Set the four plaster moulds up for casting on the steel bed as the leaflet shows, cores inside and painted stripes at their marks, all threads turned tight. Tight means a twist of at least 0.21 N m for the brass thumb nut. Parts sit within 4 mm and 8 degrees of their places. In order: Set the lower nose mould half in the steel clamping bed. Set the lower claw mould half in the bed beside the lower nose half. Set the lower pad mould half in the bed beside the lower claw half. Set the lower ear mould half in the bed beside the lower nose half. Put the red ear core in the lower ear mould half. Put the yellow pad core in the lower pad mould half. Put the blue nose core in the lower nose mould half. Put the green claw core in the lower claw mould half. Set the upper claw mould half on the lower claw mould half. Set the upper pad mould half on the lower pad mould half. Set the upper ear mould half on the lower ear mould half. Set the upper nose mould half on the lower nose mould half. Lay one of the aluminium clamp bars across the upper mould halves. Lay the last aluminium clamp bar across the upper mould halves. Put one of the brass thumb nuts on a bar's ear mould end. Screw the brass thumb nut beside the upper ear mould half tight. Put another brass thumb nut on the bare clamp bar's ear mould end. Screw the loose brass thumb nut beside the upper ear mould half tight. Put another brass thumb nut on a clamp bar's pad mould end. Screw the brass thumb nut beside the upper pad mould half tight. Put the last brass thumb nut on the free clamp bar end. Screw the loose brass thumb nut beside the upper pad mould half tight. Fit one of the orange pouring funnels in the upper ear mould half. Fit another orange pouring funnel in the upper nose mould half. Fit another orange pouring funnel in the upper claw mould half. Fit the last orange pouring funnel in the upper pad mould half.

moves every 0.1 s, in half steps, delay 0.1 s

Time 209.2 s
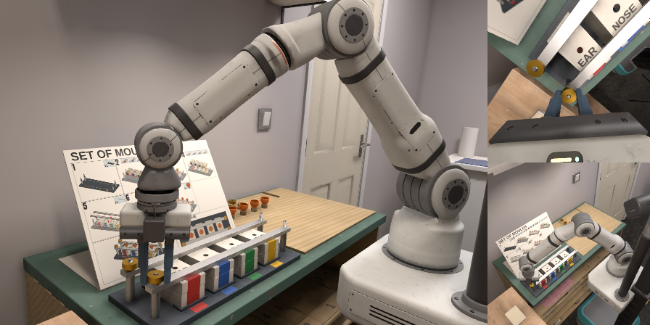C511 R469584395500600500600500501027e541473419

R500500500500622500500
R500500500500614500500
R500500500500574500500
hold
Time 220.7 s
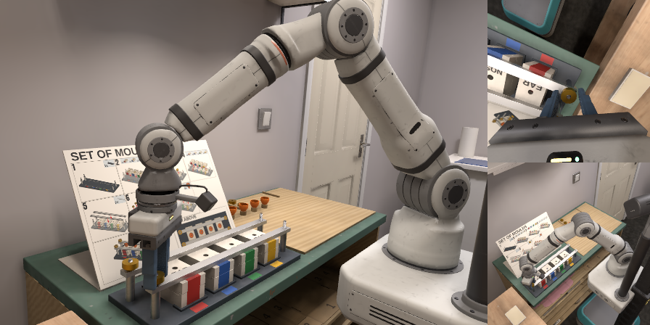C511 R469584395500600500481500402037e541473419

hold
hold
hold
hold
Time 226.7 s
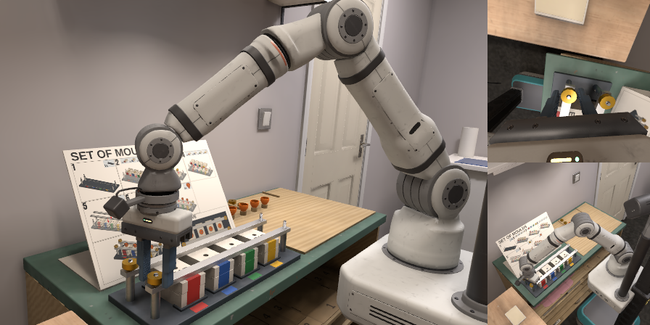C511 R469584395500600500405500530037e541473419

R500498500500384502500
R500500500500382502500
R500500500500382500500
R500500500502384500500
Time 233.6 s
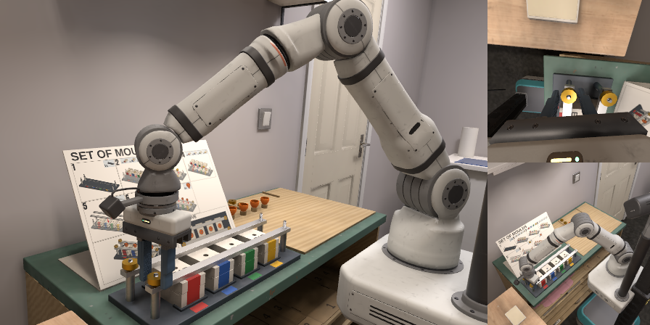C511 R469585395500600500408500540037e540473419

R500500500500472502500
hold
hold
R500498500500500500485
hold
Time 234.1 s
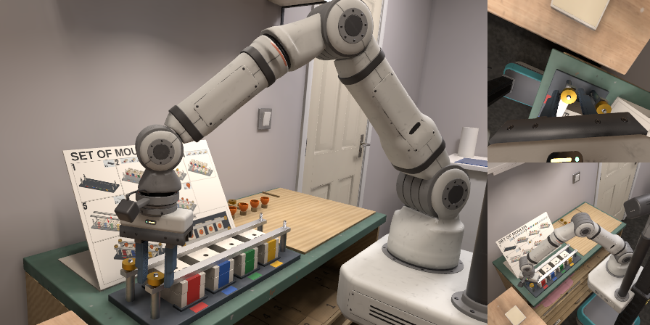C511 R468585395500600500402500519037e541473419

hold
hold
hold
hold
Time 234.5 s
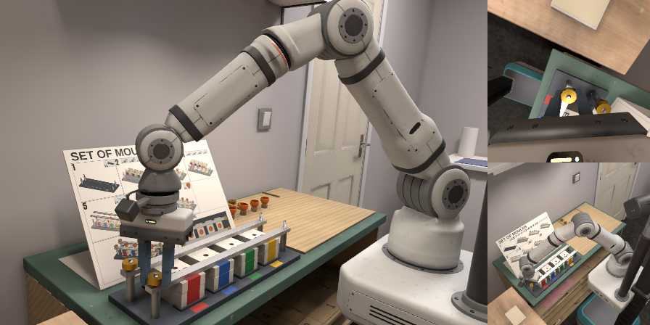C511 R469584395500600500402500519027e541473419

R500500500500508500494
R500500500500542500500
R500500500500582498500
R500500500500602498500
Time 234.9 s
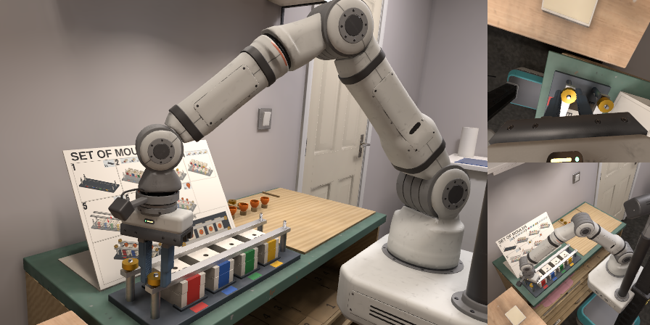C511 R469584395500600500408500538027e541473419

R500500500500606498500
R500500500500608500500
R500500500500608500500
R500500500500606500500
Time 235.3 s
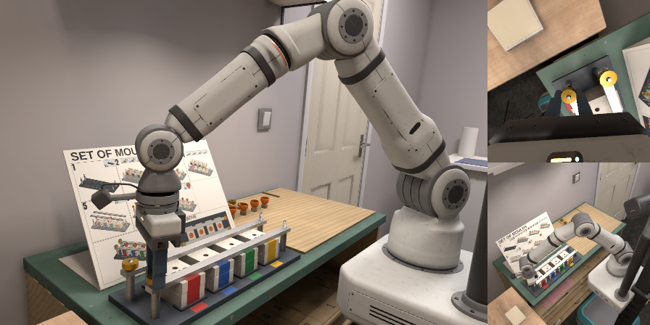C511 R469584395500600500461500592027e541473419

R502500500498606500500
R500500500498608500500
R500500500498608500500
R500500500498606500500
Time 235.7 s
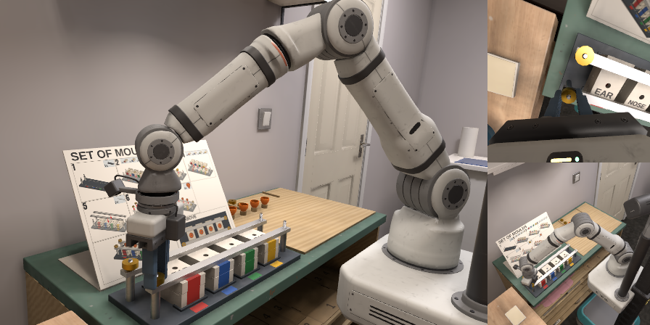C511 R469585395500600500536500593027e541473419

R500500500498606500500
R500500500498608500500
R500500500498606500500
R500500500498592500500
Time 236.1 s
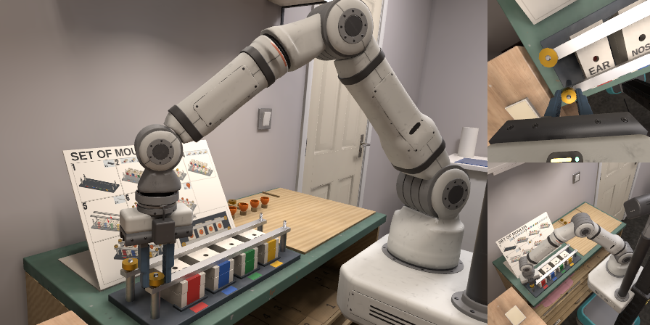C511 R469585395500600501591500542027e541473419

R500500500500576500500
R500500500500562500500
R500500500500552500500
R500500500500540500500
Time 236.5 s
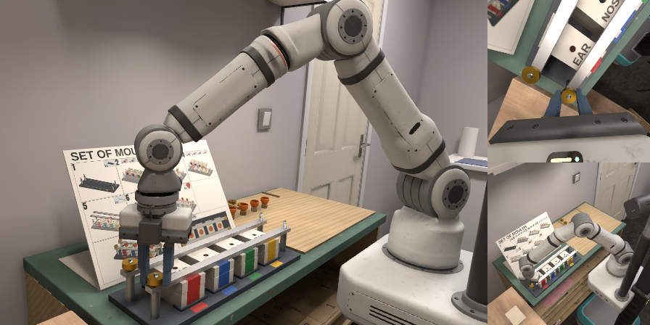C511 R469585395500600500600500491027e541473419

R500500500500532500500
hold
R500500500500510500500
hold
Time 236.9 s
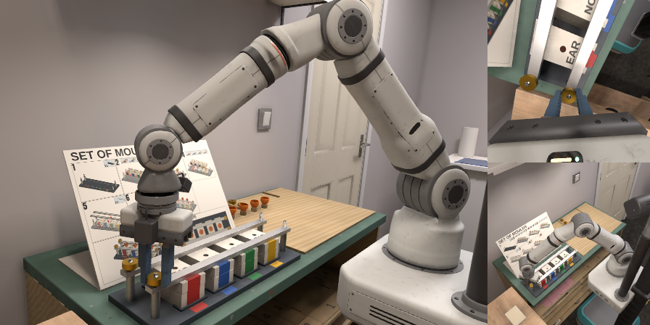C511 R469585395500600500597500474027e541473419

hold
R500500500500502500510
R500500500500502500508
hold
hold
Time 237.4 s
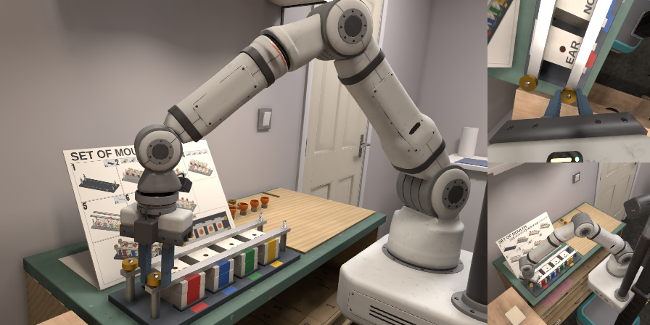C511 R469585395500600500596500474031e541473419

R500496500
R502478502
R503456512500496500500
R512444549500476500500
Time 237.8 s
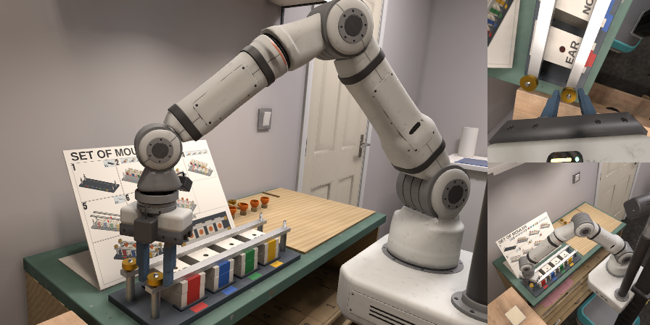C511 R469583395500600500596500473035e541473419

R521448588500456500500
R530458617500442500500
R537470628500436500500
R541478632500434500500
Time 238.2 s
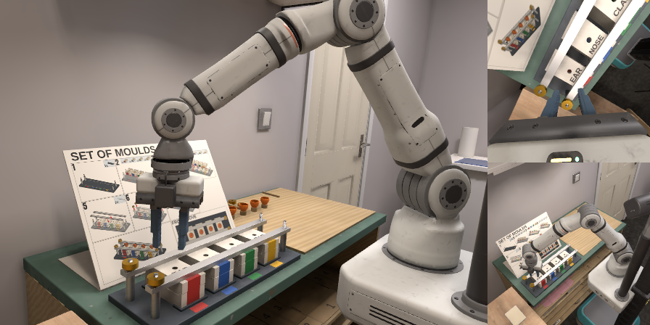C511 R473573411500600500600500500035e549465428

R543484632500432500500
R545488632502432500500
R547490632502432500500
R547492632502432500500
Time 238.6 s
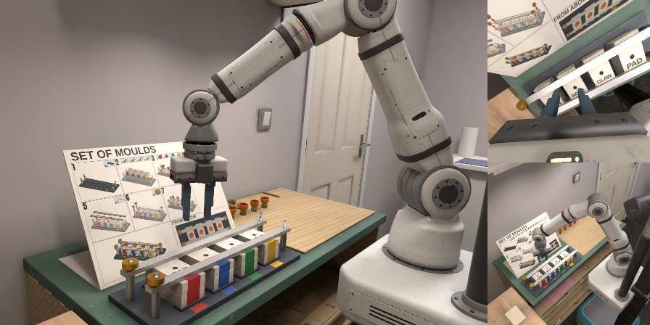C511 R482569438500600499589501547035e558458440

R547496634502432498500
R545500634502432498500
R545502634502430500500
R543502636502430500500
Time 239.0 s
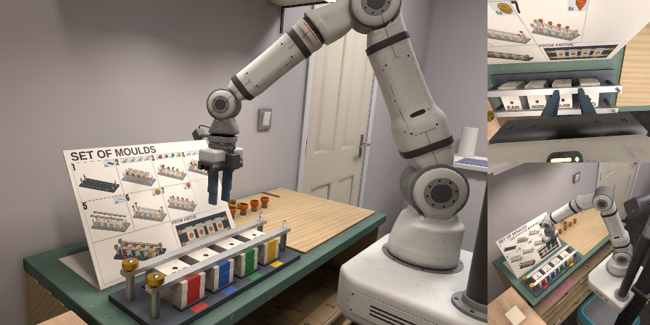C511 R492568466500600499556501583035e565455450

R541504636502432500500
R537508636502432498500
R532512637502432498500
R528514639502432500500
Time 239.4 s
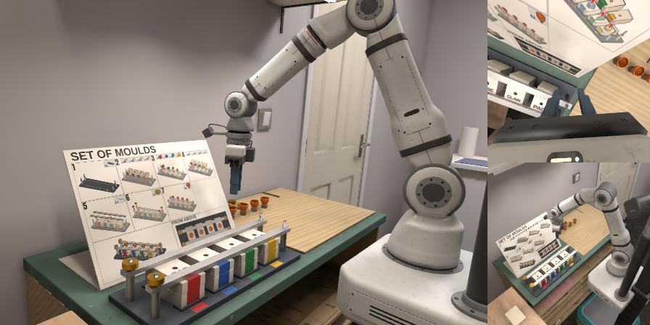C511 R501569494500600499510501600035e567455460

R524518641502432500500
R518520640502432500500
R512524640502432500500
R506532639502434500500
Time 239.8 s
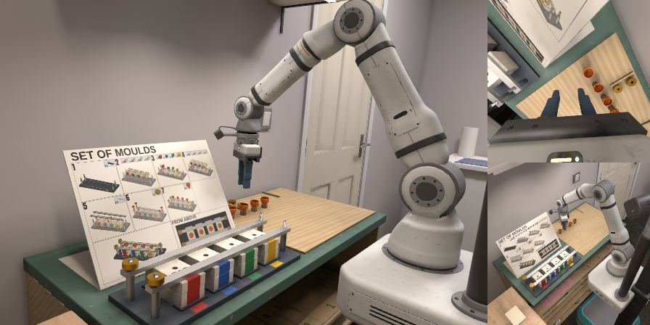C511 R506572522500600499462501592035e565461474

R500538637502436500500
R493548626502440500500
R489554611502448500500
R489558579502462500500
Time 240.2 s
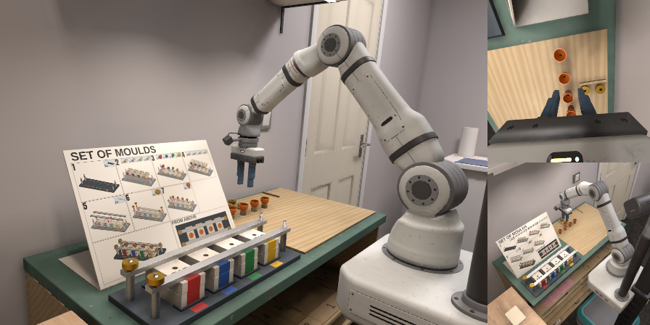C511 R507579550500600499425501566035e560472492

R492552549502478500500
R494536522502490500500
R495520508
R498508500
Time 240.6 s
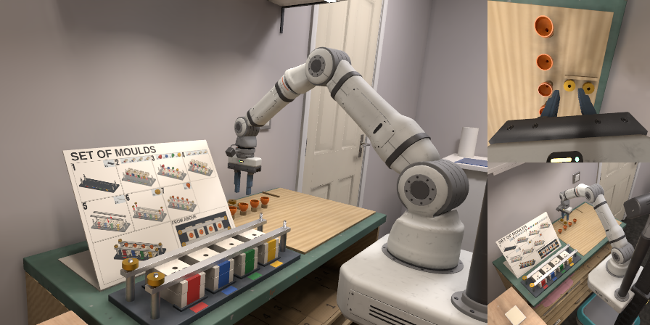C511 R506589562500600499413501550035e556483501

hold
hold
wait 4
R500502500
R500506500
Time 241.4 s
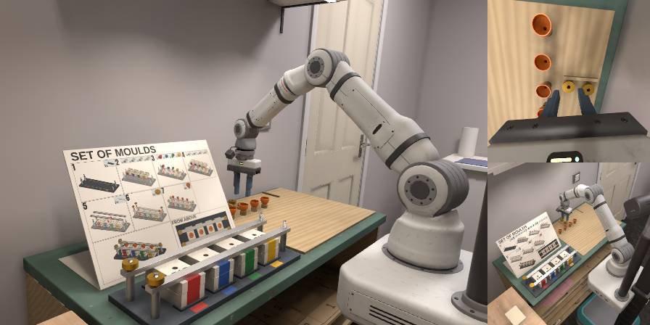C511 R505591562500600500413500550035e555483501

R500508500
R502510500
R502510500
R502510500
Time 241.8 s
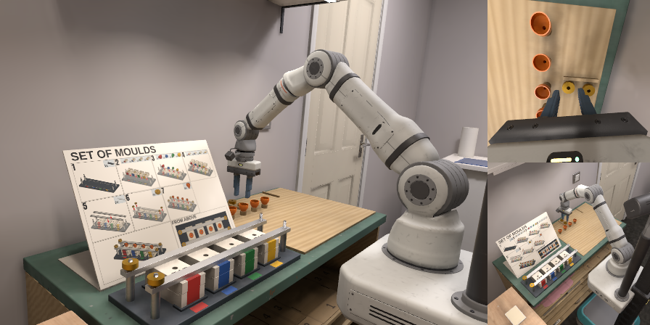C511 R505592562500600500413500550035e555484502

R500510498
R500510498
R500510500
R502510500
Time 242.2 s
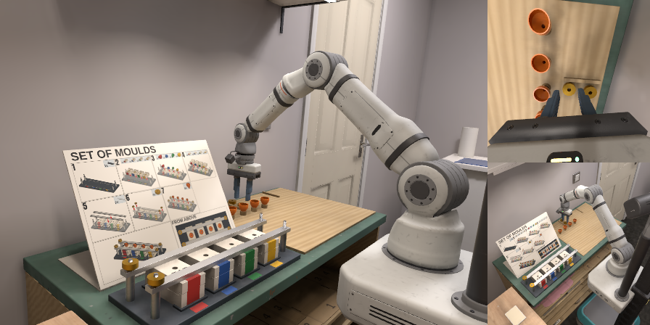C511 R505594562500600500413500550035e554485502

R502510500
R502510498
R500510498
R500510500
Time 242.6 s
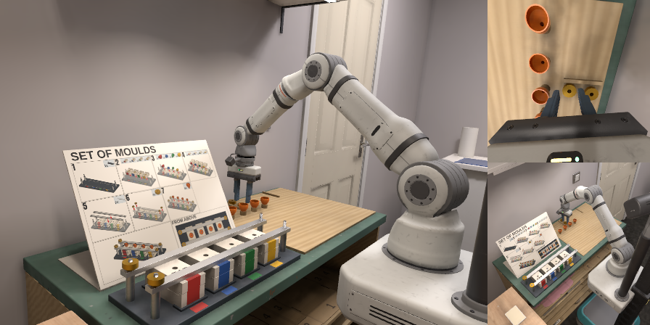C511 R506597562500600500413500550035e554486503

R500510500
R500510500
R500510500
R500510500
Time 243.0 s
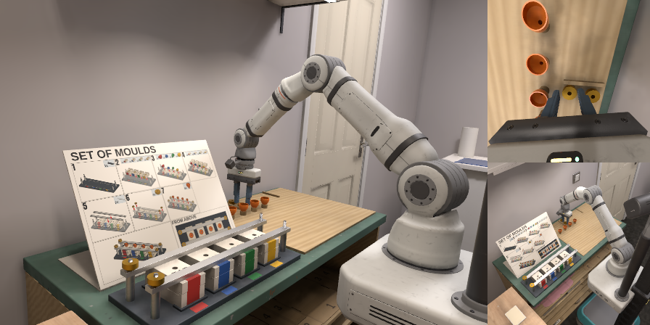C511 R506599562500600500413500550035e554487503

R502510500
R502510498
hold
R500502500
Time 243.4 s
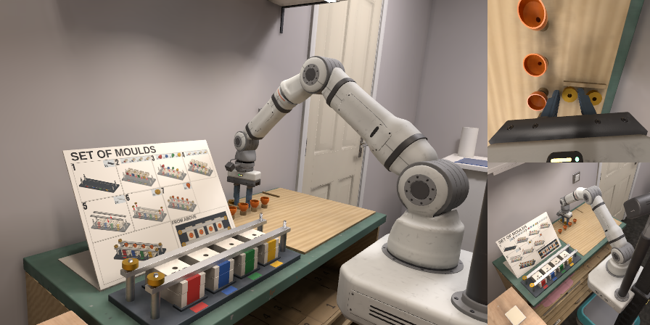C511 R506601562500600500413500550035e553488504

hold
R500500500
hold
R500500500500500500487
R500500500
hold
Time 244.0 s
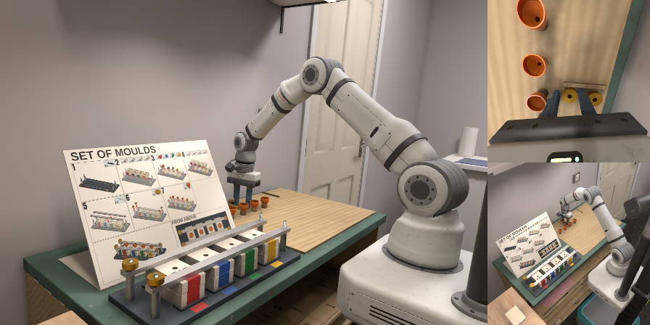C511 R506602562500600500413500550035e553488504

hold
hold
hold
R500488500
R500466500500500500494
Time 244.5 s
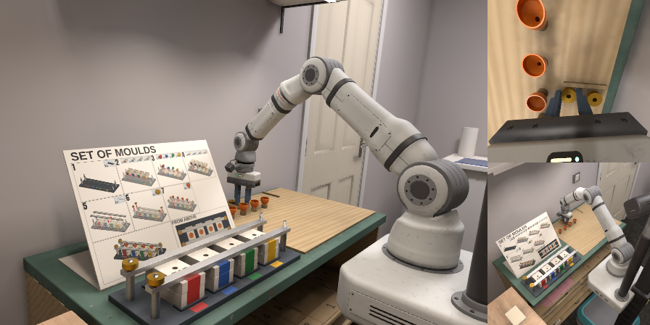C511 R506602562500600500413500550027e553488504

R501444492500496500500
R504432476500490500500
R509434445500474500500
R516440409500454500500
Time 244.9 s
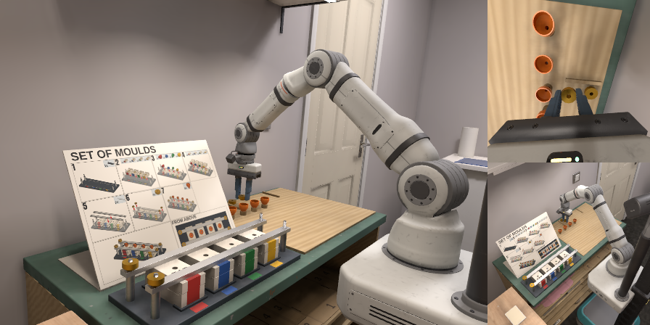C511 R506592560500600500412500547027e555482500

R520448381500440500500
R521456367500436500500
R521464365500434500500
R524468364498432498500
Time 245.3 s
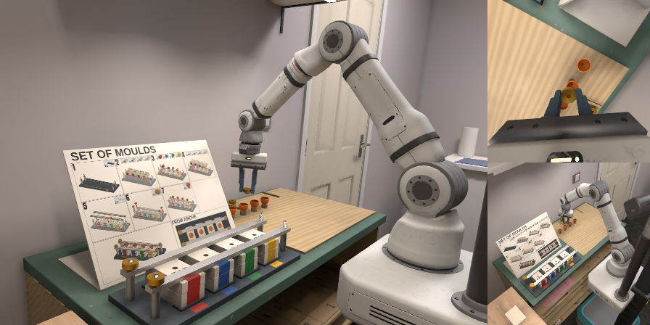C511 R509581537500600501401500510027e562467485

R524474364498432498500
R522478361498432500500
R521486365498432500500
R521494373498436500500
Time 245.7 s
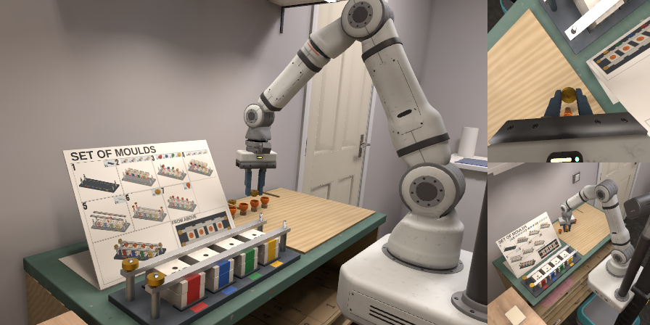C511 R514576509500600500407500462027e570456467

R517504393498448500500
R513514421498462500500
R508520453500476500500
R502516480500488500500
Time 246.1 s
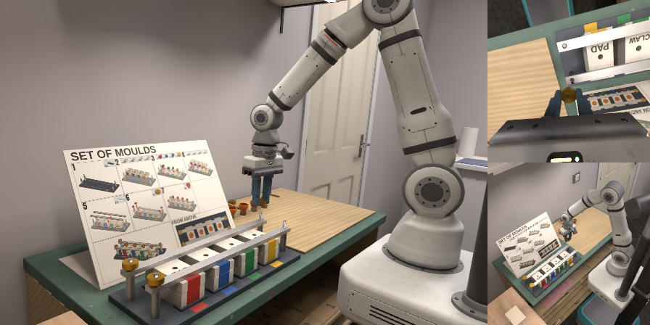C511 R518576487500600500428500430027e575452457

R499508494
R500504500
hold
hold
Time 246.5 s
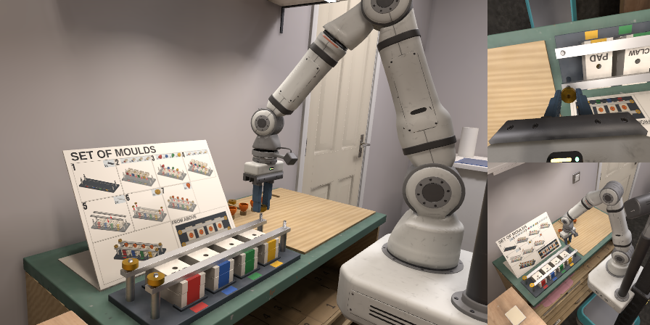C511 R518579484500600500432500426027e574452456

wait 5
R500502500
R500506500
R500508500
R500508500
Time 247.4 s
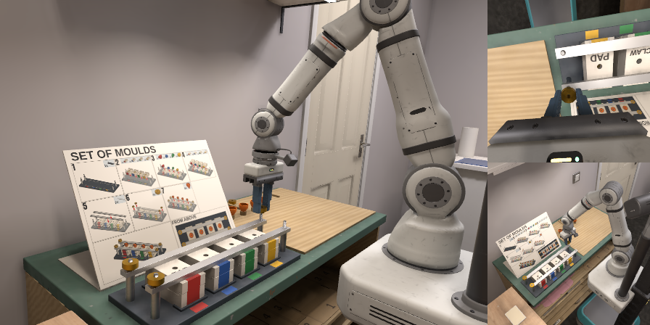C511 R518580484500600500432500426027e574452457

R500510500
R500510500
R500510500
R500508500
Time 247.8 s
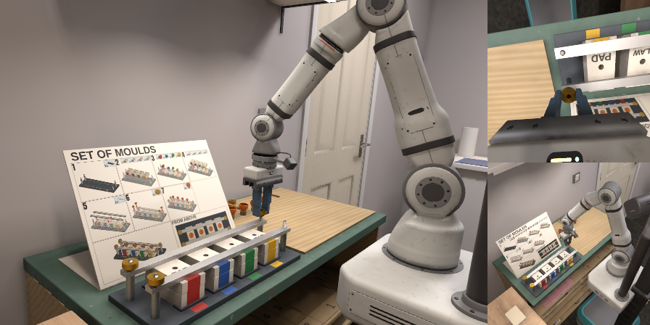C511 R518582484500600500432500426027e572453457

R500508500
R500510500
R500510500
R500506500
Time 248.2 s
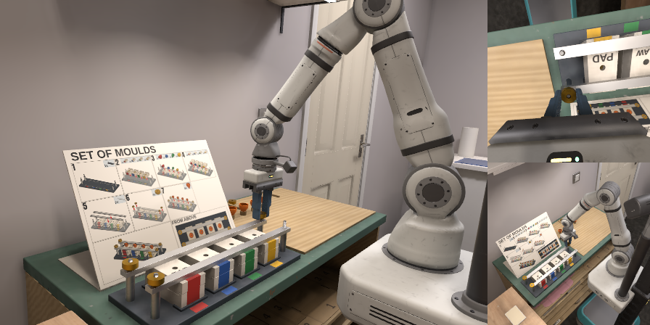C511 R518584484500600500432500426027e571454458

R500500500
hold
hold
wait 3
R500500500500548500500
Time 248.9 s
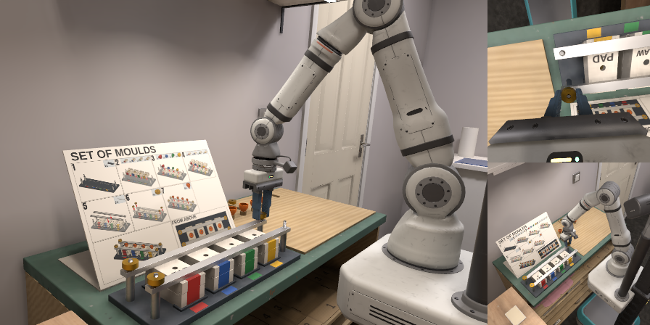C511 R518584484500600500432500426027e571454458

R500500500500598500500
R500500500500620500500
R500500500500622500500
R500500500500622500500
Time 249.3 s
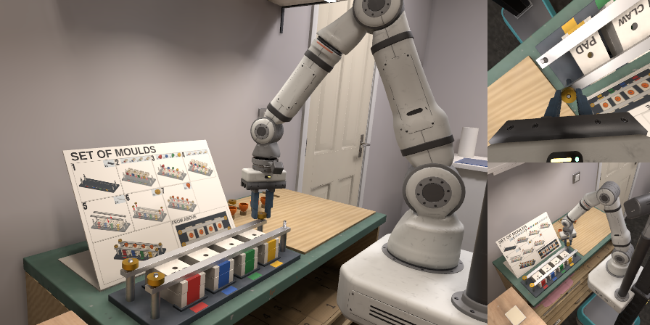C511 R518584484500600500404500473027e571454458

R500500500500622500500
R500500500500622500500
R500500500500622500500
R500500500500622500500
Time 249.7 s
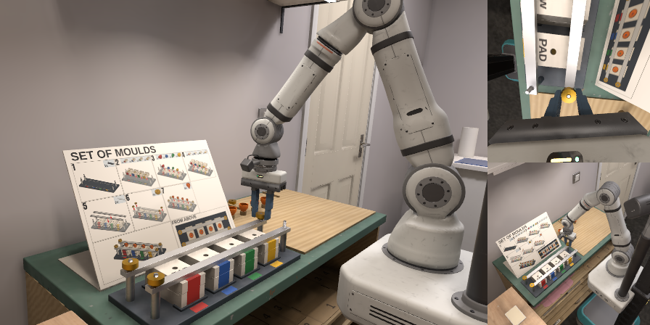C511 R518584484500600500418500557027e571454458

R500500500500622500500
R500500500500622500500
R500500500500622500500
R500500500500622500500
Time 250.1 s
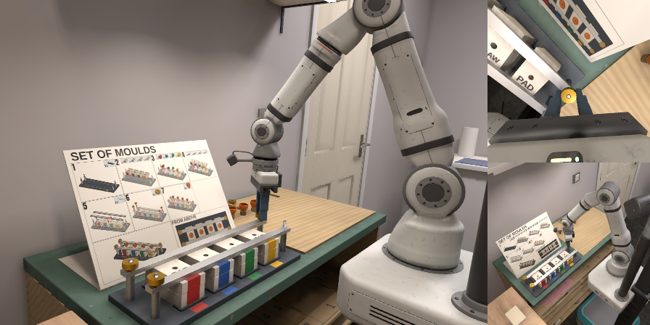C511 R518584484500600500492500600027e571454458

R500500500500622500500
R500500500500622500500
R500500500500622500500
R500500500500622500500
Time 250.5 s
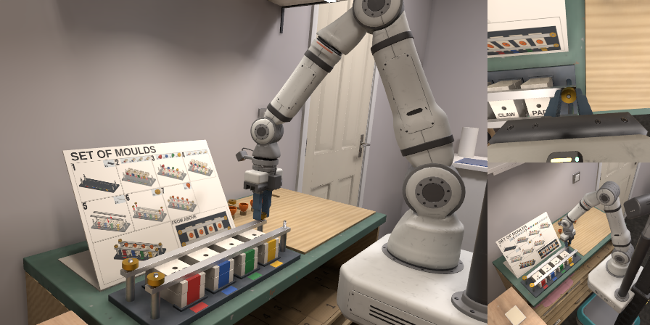C511 R518584484500600500572500570027e571454458

R500500500500620500500
R500500500500620500500
R500500500500622500500
R500500500500622500500
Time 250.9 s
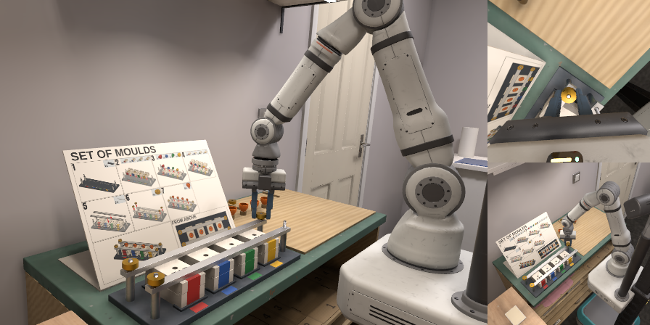C511 R518584484500600500600500490027e571454458

R500500500500622500500
R500500500500622500500
R500500500500622500500
R500500500500622500500
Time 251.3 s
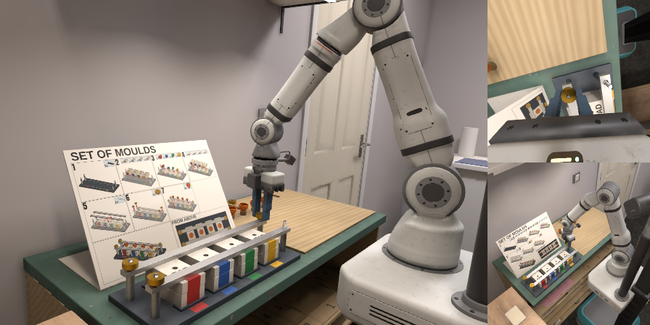C511 R518584484500600500556500417027e571454458

R500500500500614500500
R500500500500574500500
hold
hold
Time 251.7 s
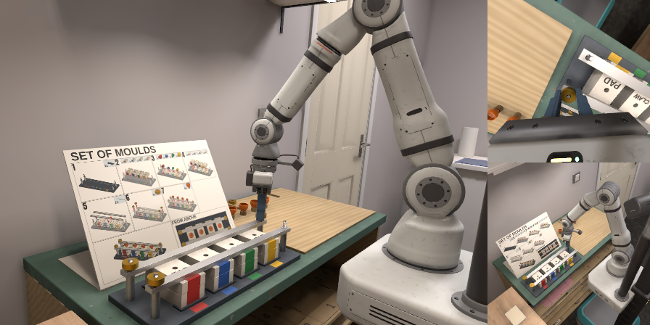C511 R518584484500600500484500401027e570454458

hold
R500500500500500500510
hold
hold
hold
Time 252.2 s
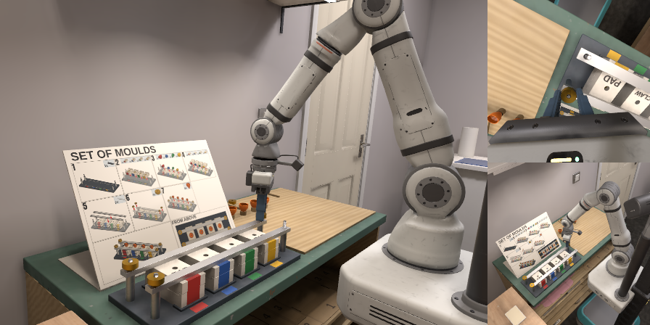C511 R518584484500600500483500402034e570454458

hold
hold
R500500500500476500500
R500500500500430500500
R502500500500396500500
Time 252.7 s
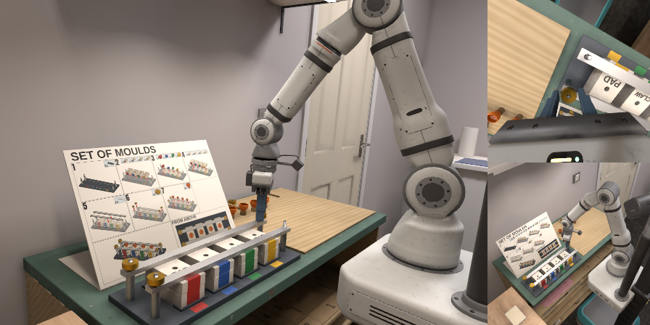C511 R518584484500600500489500401037e570454458

R502500500500384500500
R500500500500384500500
R500500500500384500500
R500500500500382500500
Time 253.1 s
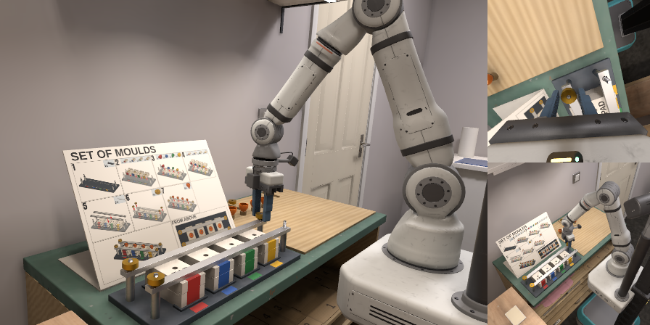C511 R518584484500600500562500422037e570454458

R500498500500382500500
R500498500500384500500
R500500500500384500500
R500500500500382500500
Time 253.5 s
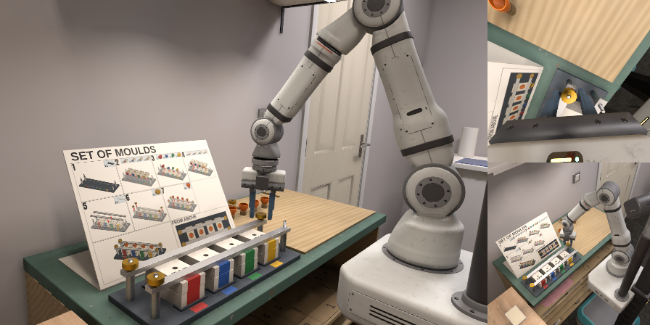C511 R518584484500600500600500495037e571454458

R500500500500382500500
R500500500500384500500
R500500500500384498500
R500500500500382498500
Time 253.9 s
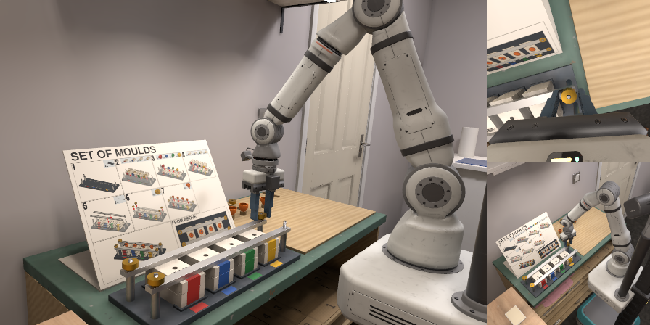C511 R518584484500600500570500571037e571454458

R500500500500382500500
R502498500498384500500
R502498500500384500500
R500500500500382500500
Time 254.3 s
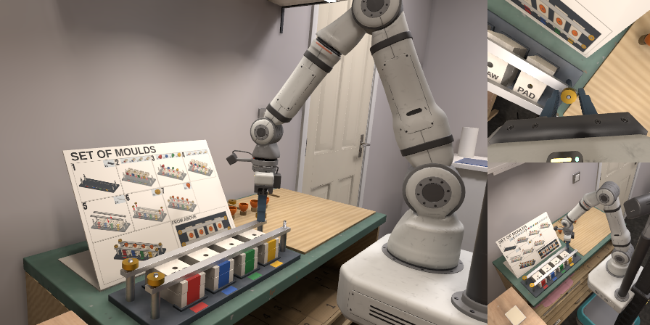C511 R518584484501600500493500600037e570454458

R500500498500382500500
R500500500500384500500
R500500500500384500500
R500500500500382500500
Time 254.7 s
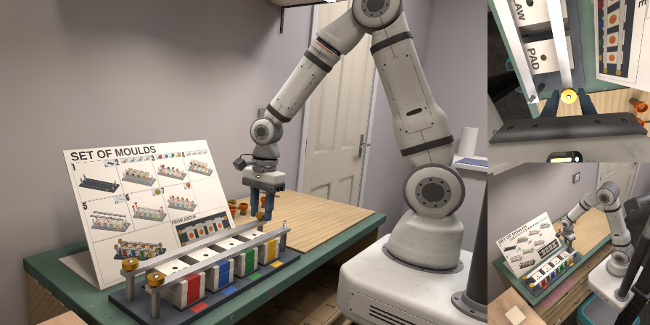C511 R518584484501600500421500561037e570454458

R500500500498382500500
R500498500498384500500
R500500500500384502500
R500500500500408502500
